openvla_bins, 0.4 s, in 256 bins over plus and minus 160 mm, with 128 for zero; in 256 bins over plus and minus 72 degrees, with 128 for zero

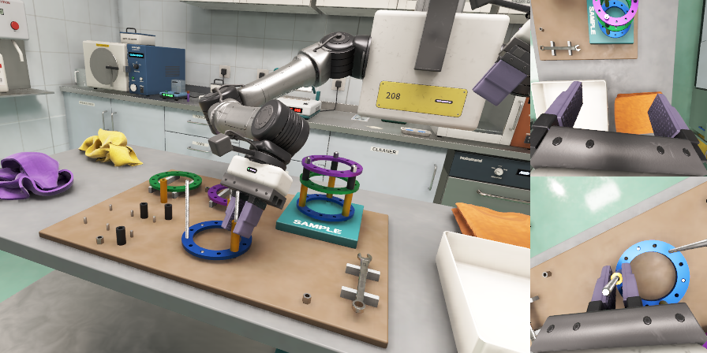R -42 78 517, -39 91 -17, -82 -25 52, 13. L 350 -134 518, -47 73 50, 51 -24 83, 94. Camera 317, 8 -94 -34

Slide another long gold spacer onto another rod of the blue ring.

128 129 128 128 128 128 81 128 128 128 128 128 128 255
